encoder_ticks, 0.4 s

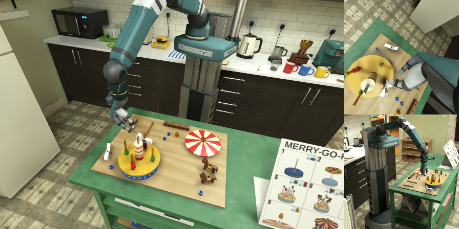R joints -3 64 71 48 80, 653 62 1050, -17 59 -79, 14 -78 -61, 10, tips 16 29 124, 16 64 125, 7 44 66. Torso joints 913. Base. Camera 1016 509 1543, -67 -44 -60, -58 81 5
2019,2779,2854,2593,2959,10,16,29,124,16,64,125,7,44,66,913,0,0,2048

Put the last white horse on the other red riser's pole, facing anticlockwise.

2076,2813,2803,2629,3311,11,15,29,124,15,65,125,6,44,73,913,0,0,2048
